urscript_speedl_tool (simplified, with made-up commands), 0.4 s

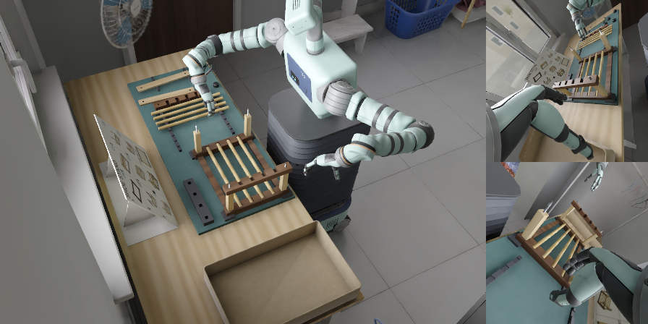R -120 1337 1404, 0 100 -4, 41 -4 -91, 42, tips 13 12 104, 18 67 105, 3 66 105. L 277 1208 969, 0 100 0, 97 1 -26, 81, tips 13 10 103, 18 -89 104, 3 -90 105. Base. Camera 1489, 1 76 64, 100 -1 0

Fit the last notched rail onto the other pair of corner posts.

right: speedl(in_tool([-0.034, -0.217, 0.056, -0.06, 0.02, -0.01]), a=5)
right: rq_move(123)
right: set_thumb([0.000, 0.000, 0.000])
right: set_index([0.000, 0.000, 0.000])
right: set_middle([0.000, 0.000, 0.000])
left: speedl(in_tool([0.001, -0.001, 0.000, 0.00, 0.00, 0.00]), a=5)
left: rq_move(0)
left: set_thumb([0.000, 0.000, 0.000])
left: set_index([0.000, 0.000, 0.000])
left: set_middle([0.000, 0.000, 0.000])
set_base([0.000, 0.000, 0.000])
